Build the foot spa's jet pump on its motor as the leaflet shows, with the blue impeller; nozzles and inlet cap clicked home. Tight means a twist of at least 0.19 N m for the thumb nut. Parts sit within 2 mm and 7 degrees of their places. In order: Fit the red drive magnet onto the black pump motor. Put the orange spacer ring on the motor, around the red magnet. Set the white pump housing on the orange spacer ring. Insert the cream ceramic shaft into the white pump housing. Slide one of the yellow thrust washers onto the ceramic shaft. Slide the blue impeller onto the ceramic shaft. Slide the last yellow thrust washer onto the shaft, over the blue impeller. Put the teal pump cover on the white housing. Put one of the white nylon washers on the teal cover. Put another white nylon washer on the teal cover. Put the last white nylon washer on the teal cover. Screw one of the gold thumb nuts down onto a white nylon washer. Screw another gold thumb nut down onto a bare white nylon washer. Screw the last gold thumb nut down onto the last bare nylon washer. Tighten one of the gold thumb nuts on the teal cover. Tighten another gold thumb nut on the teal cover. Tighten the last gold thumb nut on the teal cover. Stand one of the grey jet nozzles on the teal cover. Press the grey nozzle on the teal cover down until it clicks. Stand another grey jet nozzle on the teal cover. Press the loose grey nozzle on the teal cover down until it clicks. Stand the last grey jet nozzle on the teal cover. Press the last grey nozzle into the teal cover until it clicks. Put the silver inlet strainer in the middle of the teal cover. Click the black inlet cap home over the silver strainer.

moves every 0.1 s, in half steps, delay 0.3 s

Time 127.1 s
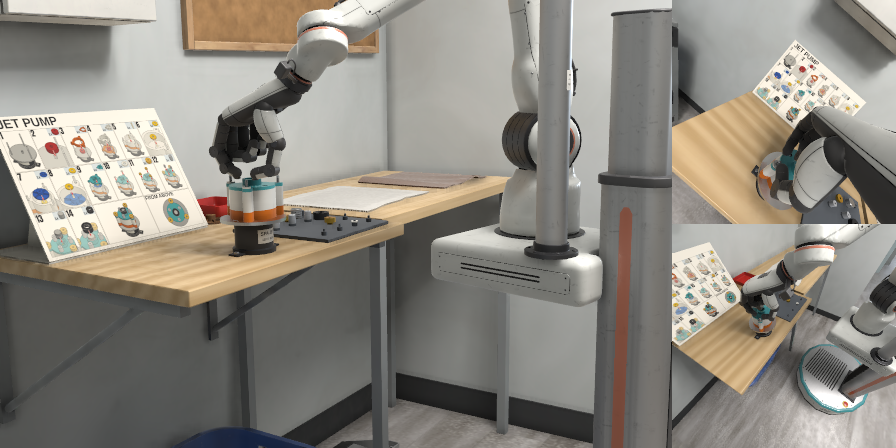C510 R460540616495600502410494543007t524546655i525587657m509561605r486557594l470556584e589440631

R552534564499566497500
R552536564502566496500
R554536565502568496500
R554534565502566496500
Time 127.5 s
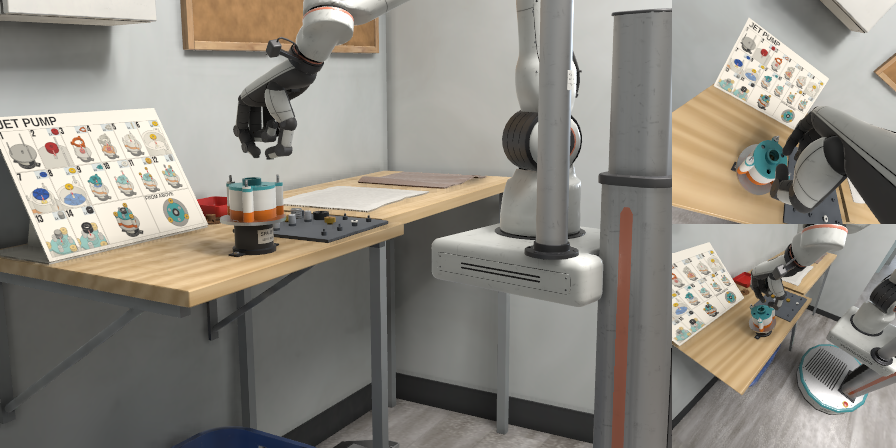C510 R469537627495600502435495575007t524546655i525587657m509562605r486557594l470556584e591440632

R553536567502566496500
R553536567502568496500
R554534565500566496500
R553534567499566497500
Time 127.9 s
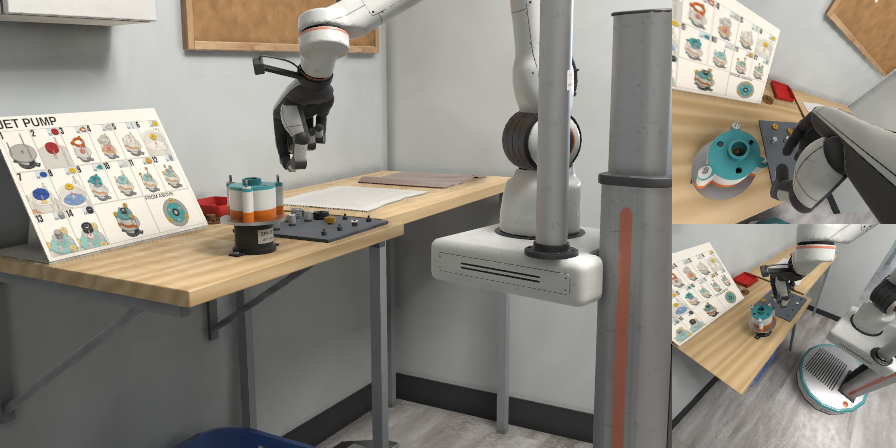C510 R481544641498600503480496598007t524546655i525587657m509562605r486557594l470556584e585441631

R553536567501566498500
R555536568502568496500
R555534568500568496500
R555536568499566497500
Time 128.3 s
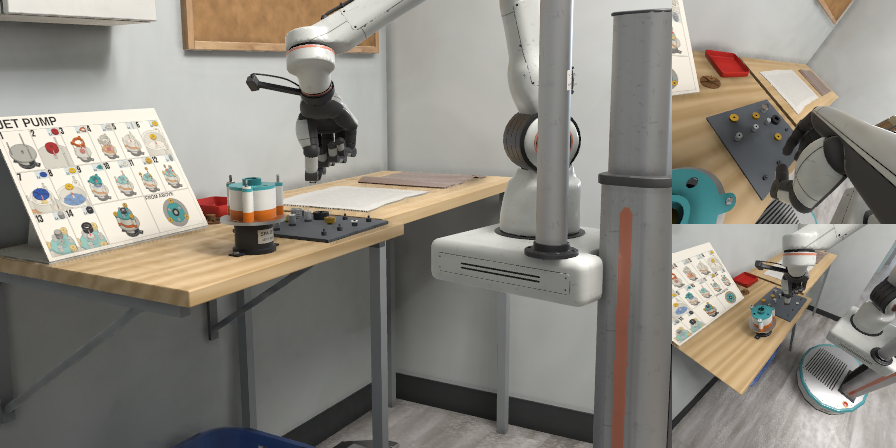C510 R492552655500600502529498596007t524546655i525587657m509562605r486557594l470556584e578442631

R553546562501562498500
R548556553501554498500
R529556533501534498500
R513548515501514498500
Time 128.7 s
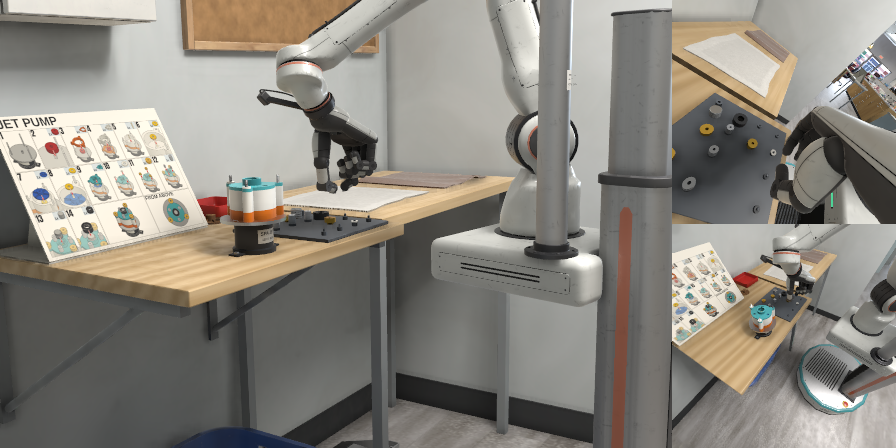C510 R504560669502600501572498569007t524546655i525587657m509562605r486557594l470556584e570444636

R505528503
R503510499
hold
R502498501
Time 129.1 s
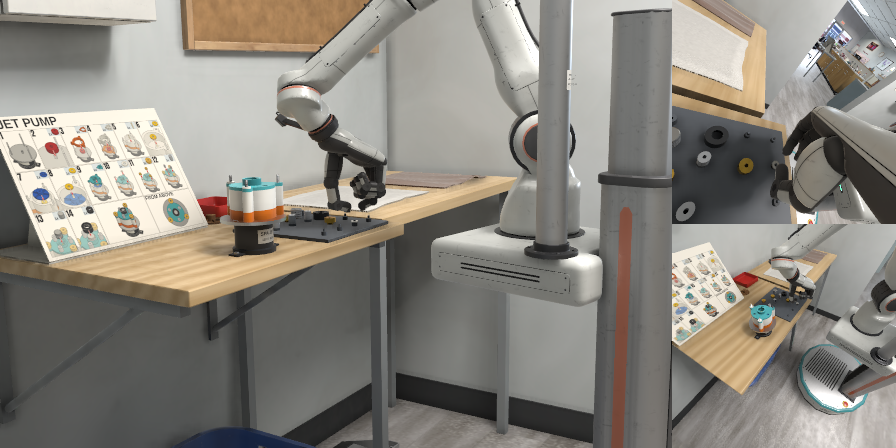C510 R509571675503600501586497551007t524546655i525587657m509562605r486557594l470556584e563447639

hold
hold
R502512501
R502522501499500502500i501499500
R502518501
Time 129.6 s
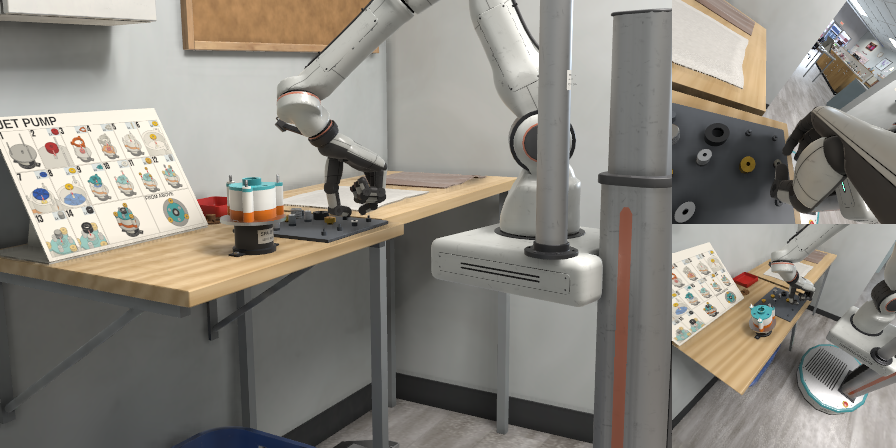C510 R509572675503600501585497552007t524546655i525587657m509562605r486557594l470556584e563447639

Ri500499500
hold
hold
Rt500503500i500497500
